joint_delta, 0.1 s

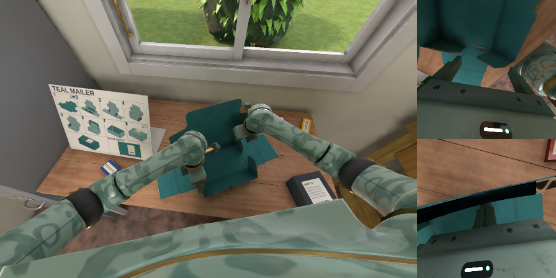R joints 30 36 -45 97 61 -90 58, 474 -222 89, 31 6 -95, 17 -98 -1, 0. L joints 38 9 -70 99 81 -127 38, 326 -2 100, 0 0 -100, -98 -18 0, 104. Torso joints 427. Base. Head -10 56. Camera 107 -12 671, 55 -10 -83, -17 -98 0

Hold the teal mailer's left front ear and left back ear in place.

R498496496485495508492505 L501499501496500501497500
